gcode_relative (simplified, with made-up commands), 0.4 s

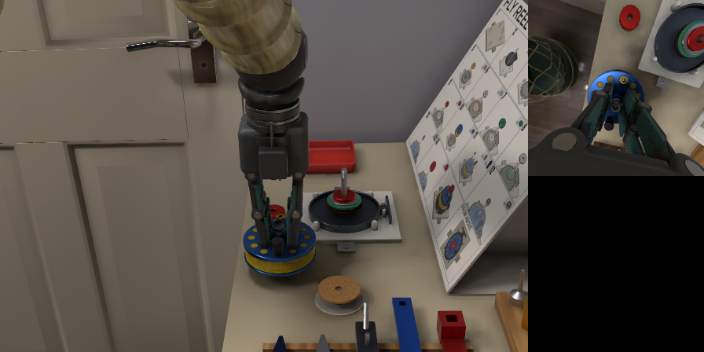R 691 13 69, 0 0 -100, 96 -29 0, 21. Camera 522 -711 548, 18 86 -48, 97 -24 -6

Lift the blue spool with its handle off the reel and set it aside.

G91 G1 X-0.8 Y0.0 Z-21.2 A0.0 B0.0 C0.0 S12.3
